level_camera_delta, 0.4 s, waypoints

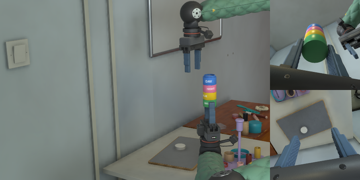R 208 315 1647, 0 100 0, -62 0 -78, 62. L 245 413 1475, 0 -100 0, -8 0 100, 44. Camera 717, -1 23 97, 100 4 0

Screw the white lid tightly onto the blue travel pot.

R479593601500445501500 L500499500501576500495
